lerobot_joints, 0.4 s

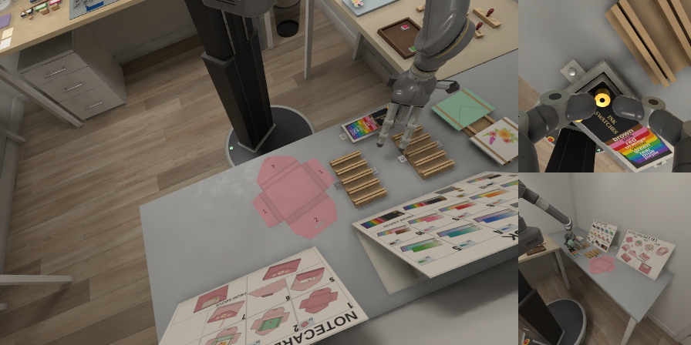R joints -41 75 -48 104 68 55 6, 566 20 842, 0 1 -100, 25 -97 -1, 15, tips 0 -20 158, 30 125 157, 0 18 160, -30 125 157. Torso joints 924. Base. Camera 562 -574 1516, -35 26 -90, 81 57 -16
{"j1.pos": -41.1, "j2.pos": 75.0, "j3.pos": -48.2, "j4.pos": 104.1, "j5.pos": 68.2, "j6.pos": 55.3, "j7.pos": 6.4, "grip.pos": 10, "thumb_x.pos": 0.0, "thumb_y.pos": -20.1, "thumb_z.pos": 158.2, "index_x.pos": 30.3, "index_y.pos": 125.0, "index_z.pos": 156.6, "middle_x.pos": 0.0, "middle_y.pos": 17.8, "middle_z.pos": 160.4, "ring_x.pos": -30.3, "ring_y.pos": 124.6, "ring_z.pos": 157.0, "t1.pos": 924.0, "forward.pos": 0.0, "left.pos": 0.0, "turn_left.pos": 0.0}

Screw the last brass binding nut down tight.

{"j1.pos": -33.2, "j2.pos": 68.0, "j3.pos": -37.7, "j4.pos": 103.6, "j5.pos": 60.4, "j6.pos": 43.5, "j7.pos": -36.0, "grip.pos": 10, "thumb_x.pos": 0.0, "thumb_y.pos": -20.0, "thumb_z.pos": 158.2, "index_x.pos": 30.3, "index_y.pos": 124.7, "index_z.pos": 156.9, "middle_x.pos": 0.0, "middle_y.pos": 17.3, "middle_z.pos": 160.2, "ring_x.pos": -30.3, "ring_y.pos": 124.9, "ring_z.pos": 156.6, "t1.pos": 924.5, "forward.pos": 0.2, "left.pos": 0.0, "turn_left.pos": 0.0}
